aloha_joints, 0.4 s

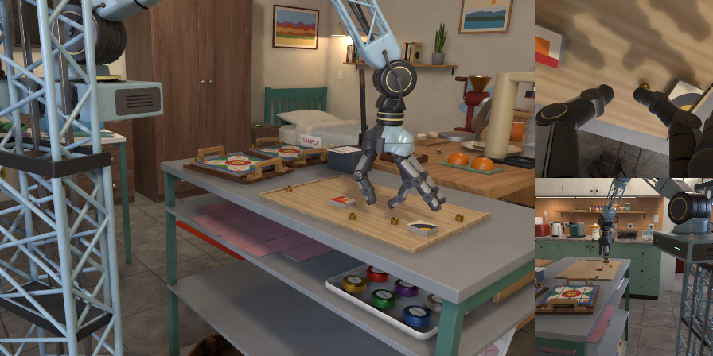R joints 69 50 4 97 -6 33 29, 354 -635 64, 1 0 -100, -1 -100 0, 26, tips 0 -26 176, 30 124 157, 0 23 178, -30 124 157. Torso joints 658. Camera -655 -899 373, 84 48 -26, 50 -86 3
[1.196, 0.880, 0.077, 1.688, -0.097, 0.575, 0.512, 0.17, 0.000, -0.026, 0.176, 0.030, 0.124, 0.157, 0.000, 0.023, 0.178, -0.030, 0.124, 0.157, 0.658]

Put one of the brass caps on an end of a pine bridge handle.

[1.236, 0.919, 0.091, 1.610, -0.124, 0.611, 0.485, 0.17, 0.000, -0.026, 0.176, 0.030, 0.124, 0.157, 0.000, 0.024, 0.178, -0.030, 0.124, 0.157, 0.657]
